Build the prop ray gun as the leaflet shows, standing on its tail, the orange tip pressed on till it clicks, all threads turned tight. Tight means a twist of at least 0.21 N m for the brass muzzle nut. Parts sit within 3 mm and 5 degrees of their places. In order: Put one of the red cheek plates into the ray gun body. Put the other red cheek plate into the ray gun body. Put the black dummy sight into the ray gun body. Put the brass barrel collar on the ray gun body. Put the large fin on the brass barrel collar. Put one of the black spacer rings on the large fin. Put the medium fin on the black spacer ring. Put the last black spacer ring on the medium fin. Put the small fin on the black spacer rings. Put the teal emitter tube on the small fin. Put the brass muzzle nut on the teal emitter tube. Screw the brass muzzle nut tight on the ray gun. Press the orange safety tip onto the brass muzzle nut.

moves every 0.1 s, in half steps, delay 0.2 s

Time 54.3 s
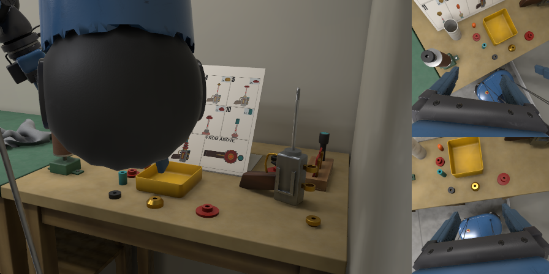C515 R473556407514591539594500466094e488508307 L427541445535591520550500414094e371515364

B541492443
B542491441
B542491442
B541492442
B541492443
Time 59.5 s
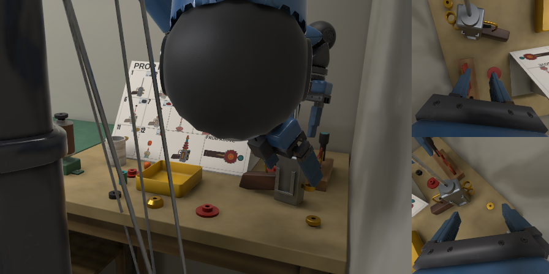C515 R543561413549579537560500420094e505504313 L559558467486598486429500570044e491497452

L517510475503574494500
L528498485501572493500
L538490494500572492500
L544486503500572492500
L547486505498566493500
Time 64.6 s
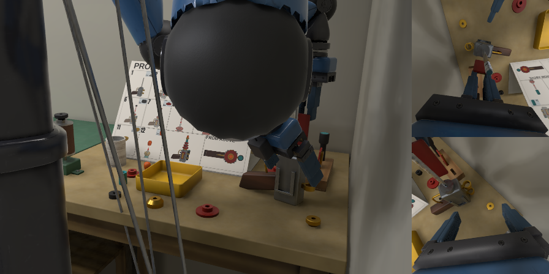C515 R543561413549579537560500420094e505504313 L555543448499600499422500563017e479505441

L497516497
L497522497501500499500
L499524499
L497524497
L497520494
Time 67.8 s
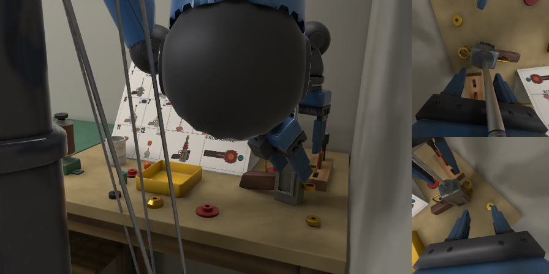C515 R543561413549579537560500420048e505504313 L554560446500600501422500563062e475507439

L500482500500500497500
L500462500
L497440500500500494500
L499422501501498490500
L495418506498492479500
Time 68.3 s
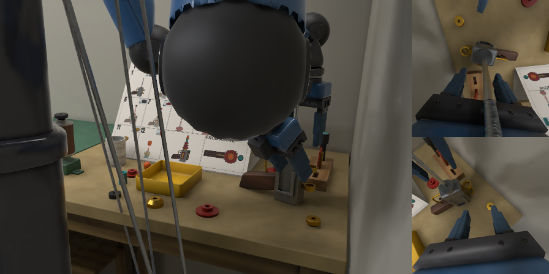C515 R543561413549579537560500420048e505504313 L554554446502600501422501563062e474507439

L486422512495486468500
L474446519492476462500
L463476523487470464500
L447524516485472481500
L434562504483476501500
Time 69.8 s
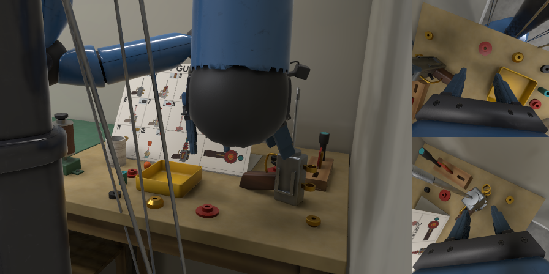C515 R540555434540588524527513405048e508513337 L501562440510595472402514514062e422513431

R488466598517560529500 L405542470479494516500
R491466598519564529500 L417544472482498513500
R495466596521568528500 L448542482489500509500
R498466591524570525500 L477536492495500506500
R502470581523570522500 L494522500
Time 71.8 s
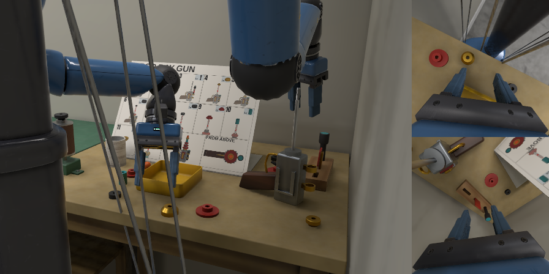C515 R562544468516597520447491584048e522510384 L475578432497588453400500507062e410509419

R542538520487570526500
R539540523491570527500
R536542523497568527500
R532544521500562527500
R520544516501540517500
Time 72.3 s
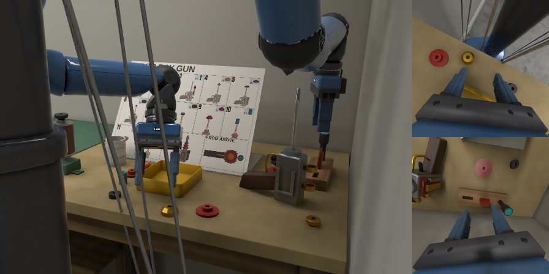C515 R573555473499600503514497599048e534500400 L475578432497588453400500507062e410509419

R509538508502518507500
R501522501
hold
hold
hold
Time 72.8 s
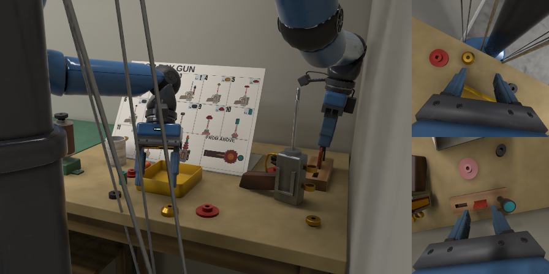C515 R577564475489599504539500592048e542493406 L475578432497588453400500507062e410509419

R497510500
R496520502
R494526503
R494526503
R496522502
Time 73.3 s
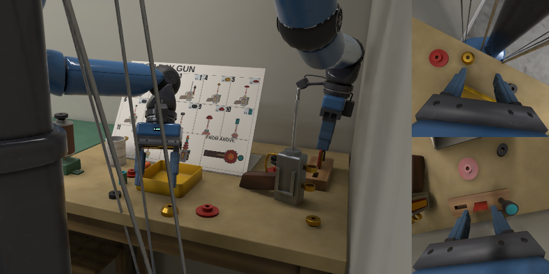C515 R576567476489599505539500592048e541493406 L475578432497588453400500507062e410509419

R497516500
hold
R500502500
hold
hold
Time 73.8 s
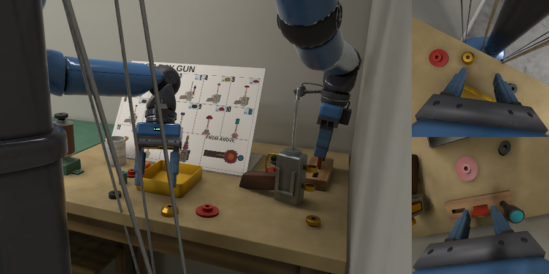C515 R576572476489599505539500592048e542491408 L475578432497588453400500507062e410509420

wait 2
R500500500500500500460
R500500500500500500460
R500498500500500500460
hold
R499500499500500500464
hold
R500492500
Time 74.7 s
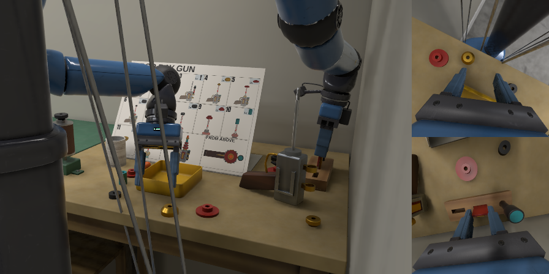C515 R576572476489599505539500592035e542491408 L475578432497588453400500507062e410509419

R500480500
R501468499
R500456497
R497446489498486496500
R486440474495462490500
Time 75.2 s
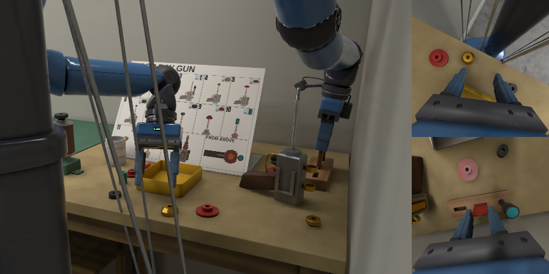C515 R576567476489599505539500592035e541493407 L475578432497588453400500507062e410509419

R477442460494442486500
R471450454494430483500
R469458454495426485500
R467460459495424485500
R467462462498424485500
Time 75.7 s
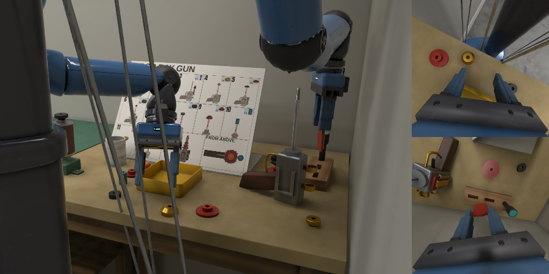C515 R571552467500600499494501600035e534500399 L475578432497588453400500507062e410509420

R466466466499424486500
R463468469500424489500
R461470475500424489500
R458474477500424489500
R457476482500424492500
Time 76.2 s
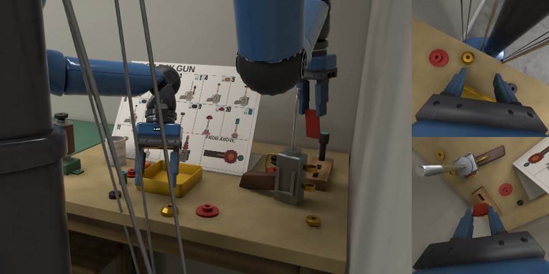C515 R561541458513599504430506571035e524508387 L475578432497588453400500507062e410509420

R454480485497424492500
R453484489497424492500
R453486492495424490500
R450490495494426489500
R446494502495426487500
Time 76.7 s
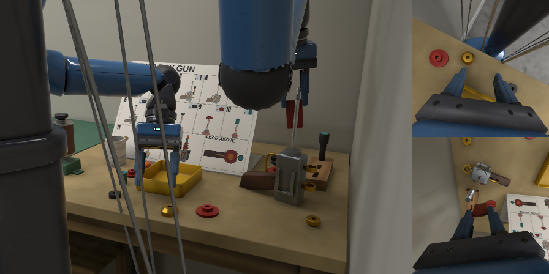C515 R549536453515598514401515506035e517512377 L475578432497588453400500507062e410509420

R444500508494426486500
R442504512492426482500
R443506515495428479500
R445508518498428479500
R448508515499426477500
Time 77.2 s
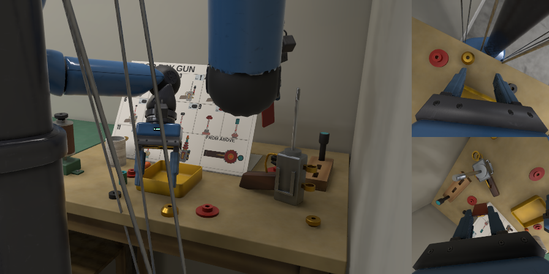C515 R534535455518596519425526439035e513513373 L475578432497588453400500507062e410509420

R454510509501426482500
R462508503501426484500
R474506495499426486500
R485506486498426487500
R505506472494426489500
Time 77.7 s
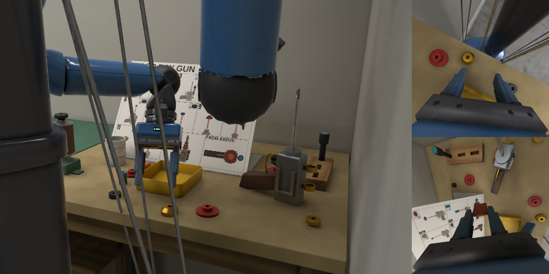C515 R521538457518593532488535407035e510514366 L475578432497588453400500507062e410509420

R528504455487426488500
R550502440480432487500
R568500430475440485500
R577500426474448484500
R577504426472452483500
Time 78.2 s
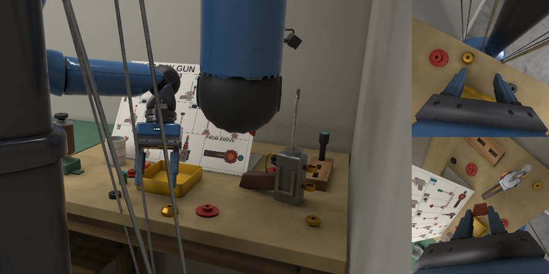C515 R528539446506595529553522418035e510515357 L475578432497588453400500507062e410509419

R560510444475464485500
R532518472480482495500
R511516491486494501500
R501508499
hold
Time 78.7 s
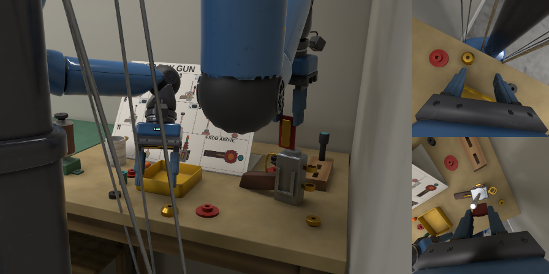C515 R543542432508599511578501437035e510515357 L475578432497588453400500507062e410509419

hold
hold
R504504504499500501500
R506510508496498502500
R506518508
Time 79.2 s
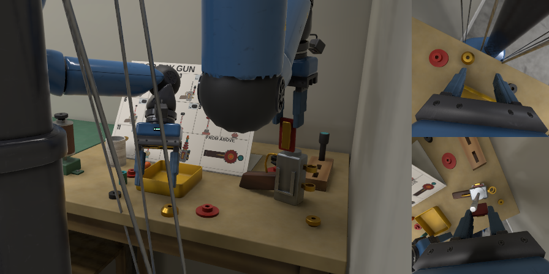C515 R543542432508599510578500437035e511515358 L475578432497588453400500507062e410509420

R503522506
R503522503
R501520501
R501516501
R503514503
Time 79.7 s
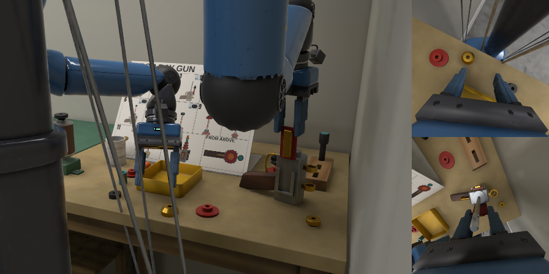C515 R544548434507599508579499438035e511515359 L475578432497588453400500507062e410509420

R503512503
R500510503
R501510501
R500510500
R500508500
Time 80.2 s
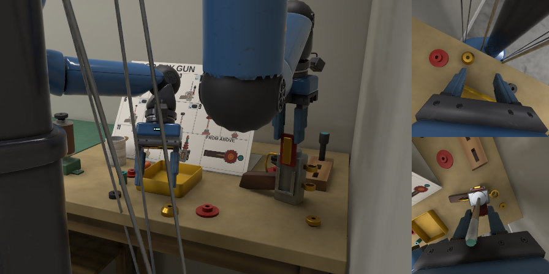C515 R544551434507599508579499438035e511515358 L475578432497588453400500507062e410509419

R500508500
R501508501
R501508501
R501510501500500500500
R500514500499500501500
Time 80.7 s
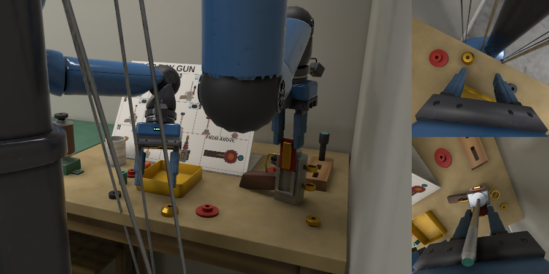C515 R544554434507599508579499438035e511515358 L475578432497588453400500507062e410509419

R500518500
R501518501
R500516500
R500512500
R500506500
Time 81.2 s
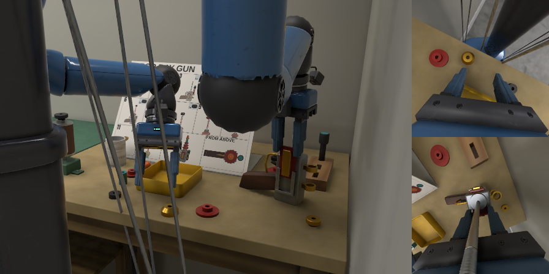C515 R544558434506600507579499438035e511515358 L475578432497588453400500507062e410509420

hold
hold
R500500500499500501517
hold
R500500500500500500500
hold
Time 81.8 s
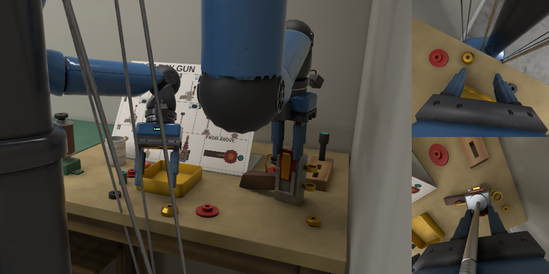C515 R544560434506600507579500438035e511515357 L475578432497588453400500507062e410509420

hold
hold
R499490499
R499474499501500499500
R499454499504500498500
